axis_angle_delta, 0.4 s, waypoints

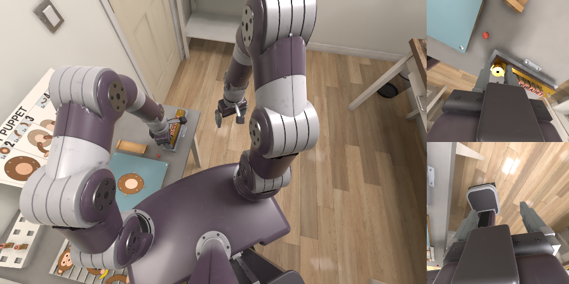R 332 -247 124, 0 0 -100, 0 -100 0, 94. L 372 23 52, -2 -1 -100, 96 -27 -2, 33. Base. Camera -3 -25 762, 38 -17 -91, -40 -92 0

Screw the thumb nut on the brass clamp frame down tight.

right position: 0.0 0.0 0.0; rotation: -0.90 0.44 -0.02 0.1
left position: 0.0 0.0 0.0; rotation: 0.02 0.02 1.00 51.1
base: 0.0 0.0 0.0
